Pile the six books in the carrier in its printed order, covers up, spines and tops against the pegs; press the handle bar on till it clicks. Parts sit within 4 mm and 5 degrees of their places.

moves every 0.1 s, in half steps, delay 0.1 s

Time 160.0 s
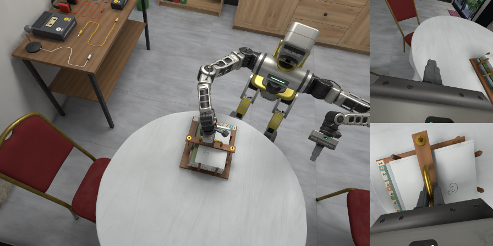C559 R545793395525597494476500403011e535747470 L656769364458553426413500549000e748754417

R500500500 L499500497
R500496500
R500494500
hold
hold
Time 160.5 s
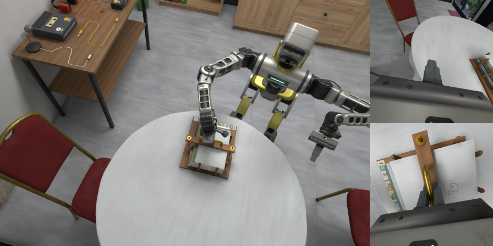C559 R545793395525597495476501403011e535746470 L656769363458553426413500549000e748755417

hold
R500492500
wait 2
R500496500500500500511
R500498500500500500533 L502500501500500500528
R500500500
hold
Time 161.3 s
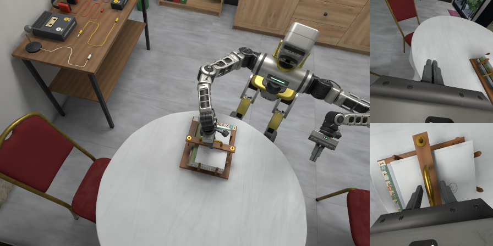C559 R545792395525597494476501403044e535746470 L656769364458553426413500549018e748754417

hold
L500500500500500500527
R499500502
R500496500500500500503 L500500500500500500527
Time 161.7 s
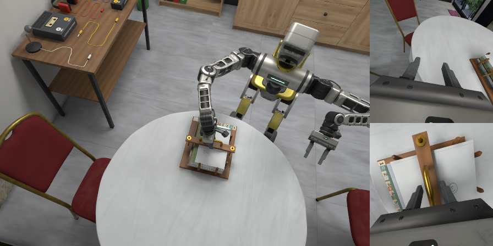C559 R545792395525597495476501403044e535746470 L656769364458553426413500549055e748755417

R500478500
R500460500500500500506 L500500500500500500527
R500438500
R501420503500500500509
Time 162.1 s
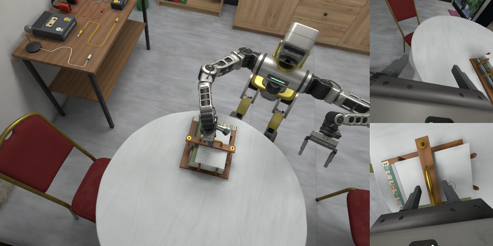C559 R545786395525597495476501403053e536744469 L656769364458553426413500549110e748755417

R508414512
R514420525500500500520e504454519
R525438546e482462540
R536456563500500500520
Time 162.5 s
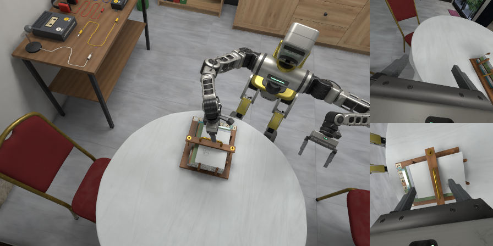C559 R547768399525597494476501403082e538735470 L656769363458553426413500549110e748755417

R539474571
R538484568500500500508
R529492552
R521498534
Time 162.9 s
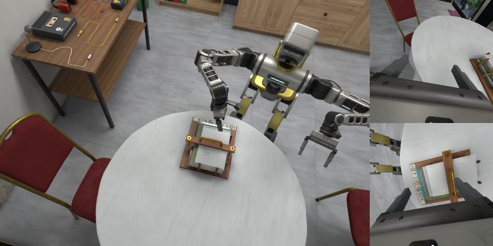C559 R555763414524597494476500403110e531732483 L656769364458553426413500549110e748755417

R511502517503500499500
hold
R500500500
hold
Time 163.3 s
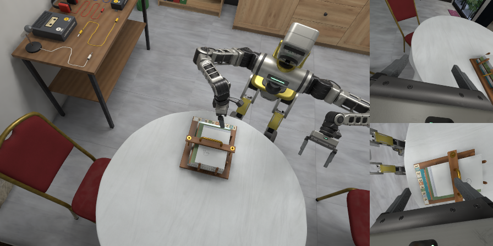C559 R557762417525597495476501403110e529732487 L656769363458553426413500549110e748755417

hold
hold
hold
hold
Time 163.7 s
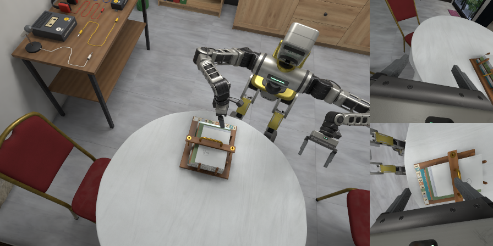C559 R557762417525597495476501403110e529732487 L656769364458553426413500549110e748755417

hold
hold
hold
hold
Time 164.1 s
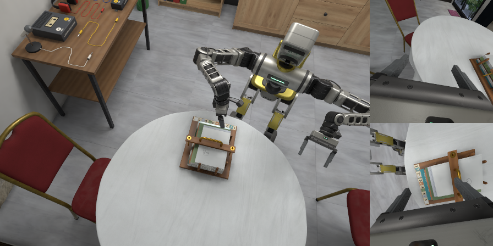C559 R557763417525597495476501403110e529732487 L656769364458553426413500549110e748755417

done
